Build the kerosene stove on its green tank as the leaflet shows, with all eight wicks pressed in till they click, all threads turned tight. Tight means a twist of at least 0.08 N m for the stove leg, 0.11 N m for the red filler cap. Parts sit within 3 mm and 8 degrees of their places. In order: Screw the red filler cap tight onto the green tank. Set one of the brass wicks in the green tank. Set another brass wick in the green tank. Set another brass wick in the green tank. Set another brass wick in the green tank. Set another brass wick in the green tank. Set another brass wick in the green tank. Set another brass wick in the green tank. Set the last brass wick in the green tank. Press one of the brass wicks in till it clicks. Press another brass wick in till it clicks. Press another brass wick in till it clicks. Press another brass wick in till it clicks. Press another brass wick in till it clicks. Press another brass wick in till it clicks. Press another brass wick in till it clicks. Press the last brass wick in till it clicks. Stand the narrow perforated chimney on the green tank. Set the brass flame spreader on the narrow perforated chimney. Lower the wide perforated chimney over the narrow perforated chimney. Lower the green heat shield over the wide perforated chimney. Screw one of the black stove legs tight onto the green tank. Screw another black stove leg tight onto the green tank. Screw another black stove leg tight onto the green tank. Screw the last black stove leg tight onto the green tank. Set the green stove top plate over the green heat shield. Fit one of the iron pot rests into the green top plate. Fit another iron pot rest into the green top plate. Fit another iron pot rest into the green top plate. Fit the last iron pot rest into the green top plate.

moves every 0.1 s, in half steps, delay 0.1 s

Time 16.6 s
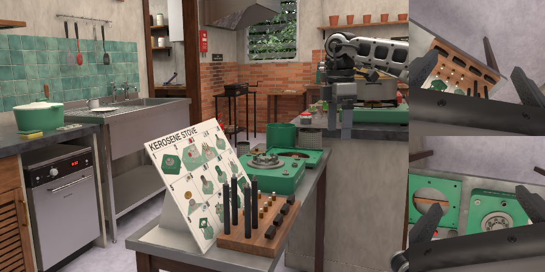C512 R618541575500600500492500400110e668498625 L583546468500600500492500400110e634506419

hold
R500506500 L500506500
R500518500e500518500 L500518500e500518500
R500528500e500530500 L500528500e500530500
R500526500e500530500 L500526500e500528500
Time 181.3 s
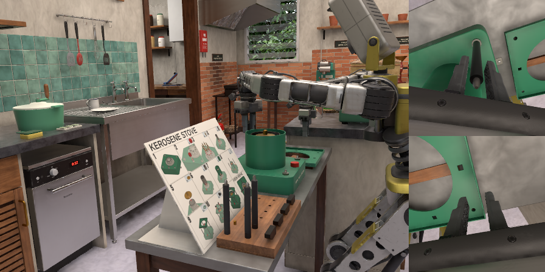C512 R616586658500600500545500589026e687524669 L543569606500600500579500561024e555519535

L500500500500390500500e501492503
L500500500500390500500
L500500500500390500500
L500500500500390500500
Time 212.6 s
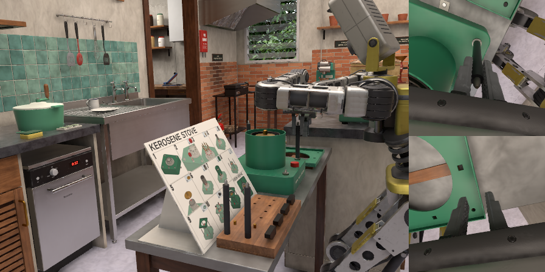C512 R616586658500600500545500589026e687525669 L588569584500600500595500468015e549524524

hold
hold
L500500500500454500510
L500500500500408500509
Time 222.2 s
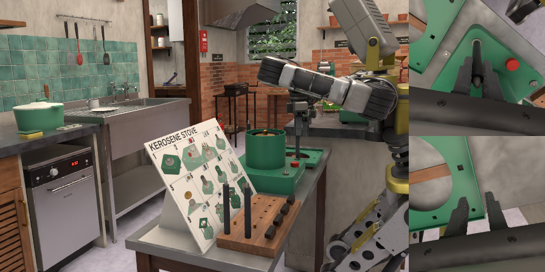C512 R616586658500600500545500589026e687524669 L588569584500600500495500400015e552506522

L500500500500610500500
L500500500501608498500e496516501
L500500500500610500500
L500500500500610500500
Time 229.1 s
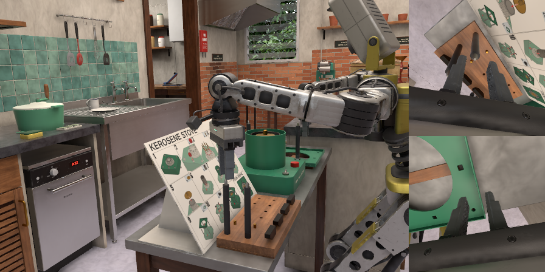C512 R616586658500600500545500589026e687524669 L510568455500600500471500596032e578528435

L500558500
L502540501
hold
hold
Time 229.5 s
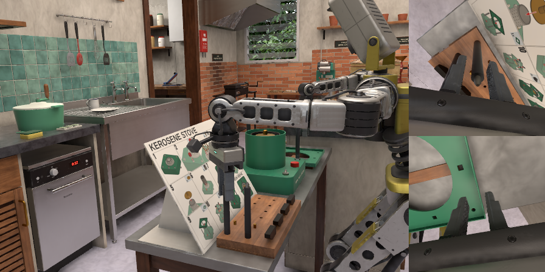C512 R616586658500600500545500589026e687524669 L510580454500600500470500595032e579529434

L500500500
hold
L500500500500500500468
hold
hold
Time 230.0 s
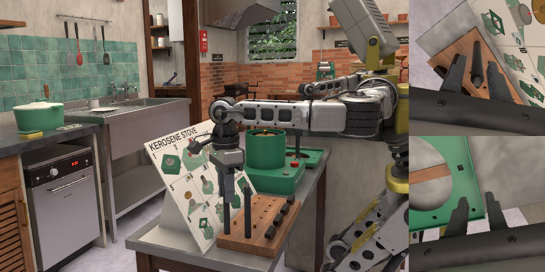C512 R616586658500600500545500589026e687524669 L510581454500600500470500595030e579529434

hold
L500492500
L500476500
L503464516500492500500
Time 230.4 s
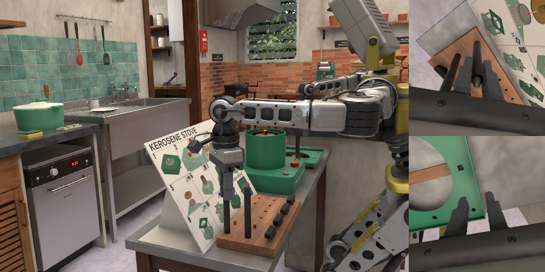C512 R616586658500600500545500589026e687524669 L510579454500600500470500595015e579529434

L509456541500478500500
L513456564498468499500
L517460576500464500500
L520464581500462500500
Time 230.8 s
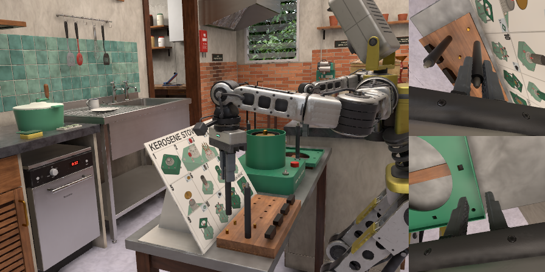C512 R616586658500600500545500589026e687524669 L512570464500600499453500588015e578528435

L521466584501462498500
Re501500498 L521468584501460498500e471490522
L519470583500460500500e472488524
L519470583502462501500e466488530
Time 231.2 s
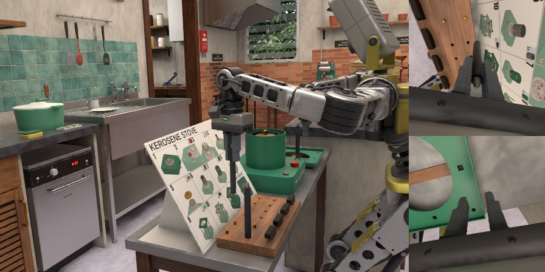C512 R616586658500600500545500589026e687524669 L517563483500600499429500571015e572527439

L520472586501462498500e465490532
L518470585500460500500
L517470584500460500500
L517470584502460501500
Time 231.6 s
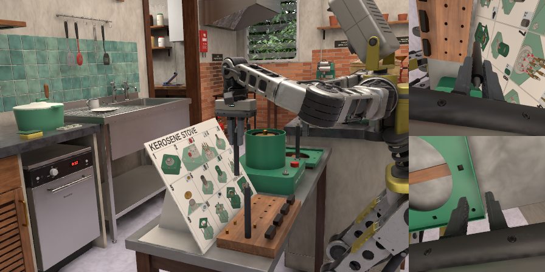C512 R616586658500600500545500589026e687524669 L521556502500600499412500547015e564524447

L514470586502460501500
L512470585500462500500e461476561
L510472586501462498500e467462563
L507470587500460500500e476448561
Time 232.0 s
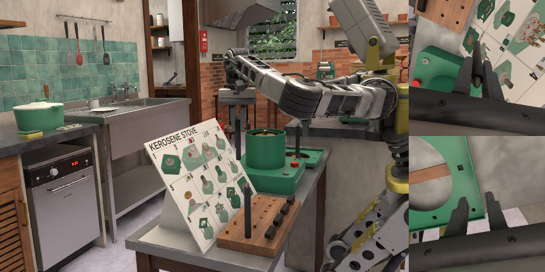C512 R616586658500600500545500589026e687524669 L524550521500600499402500519015e555521459

L503470586500460500500e478452567
L499470587502462501500e478466573
L492472587502462501500e486460576
L487484584500462500500e491460578
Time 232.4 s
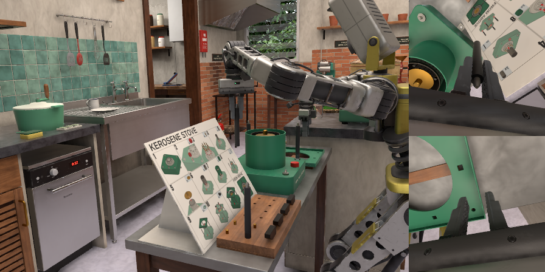C512 R616586658500600500545500589026e687524669 L525543540500600500401500490015e550511474

L485500584500462500500
L485530573502462501500
L489562554502460501500
L493578531500462500500
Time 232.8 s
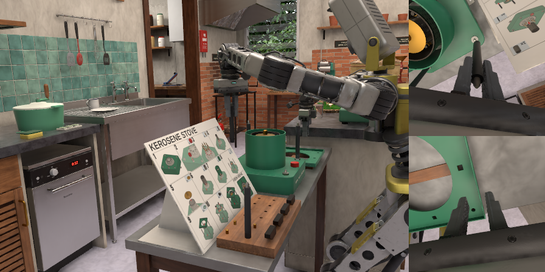C512 R616586658500600500545500589026e687525669 L521546557500600500408500461015e548506491

L497582516500464500500
L500566506501474503500
L499540502502488501500
L500516500500474500500e501498498
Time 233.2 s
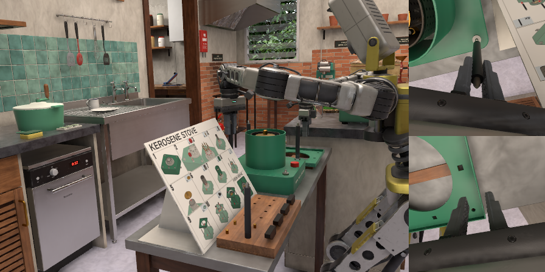C512 R616586658500600500545500589026e687525669 L521561560500600500419500441015e546513493

L498504499500432500500e502490501
L500500500500404500500
L501500498500396500500
L500500500500394500500e502490501
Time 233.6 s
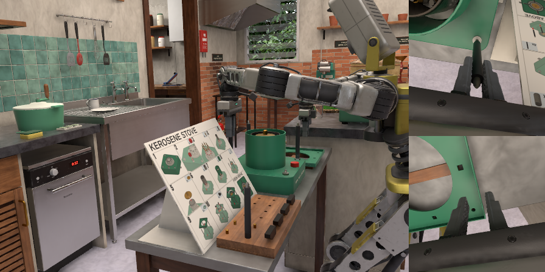C512 R616586658500600500545500589026e687525669 L521563560500600500461500408015e546513493

L500498500500394500500
L500498500500394500500
L500500500500392500500e502490501
L500500500500392500500
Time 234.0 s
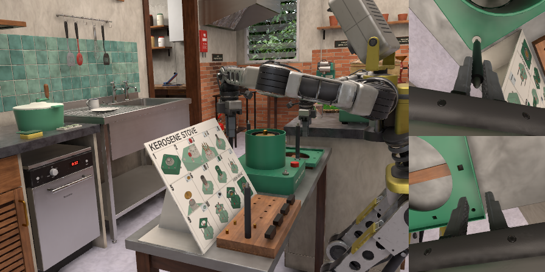C512 R616586658500600500545500589026e687525669 L521563560500600500540500408015e546511493

L500498500500394500500
L500500500500394500500e504488501
L500500500500394500500
L500498500500418500500
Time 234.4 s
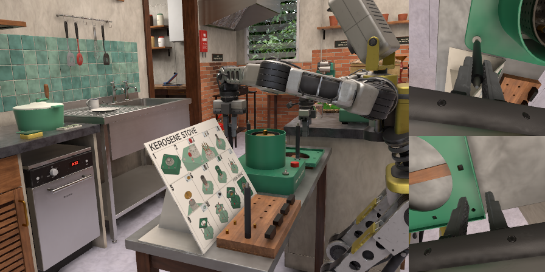C512 R616586658500600500545500589026e687524669 L521563560500600500594500467015e547509493

L500498500500460500500
hold
hold
L500508500
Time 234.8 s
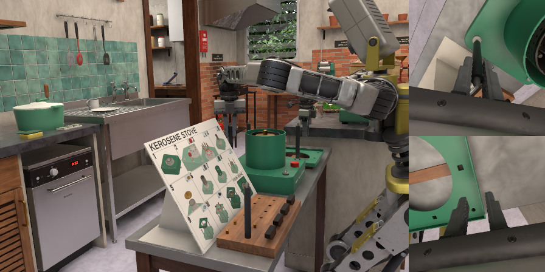C512 R616586658500600500545500589026e687525669 L521563560500600500600500494015e547508493

L500516500
L500516500
L500512500500506500500
L500508500500544500500
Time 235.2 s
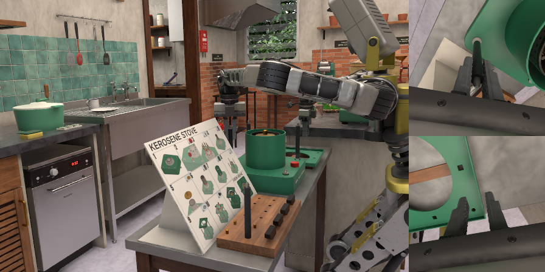C512 R616586658500600500545500589026e687525669 L521566561500600500600500493015e547509493

L500504500500586500500e499506497
L500502500500604500500
L502502501500606500500
L502502501500606500500e499508497
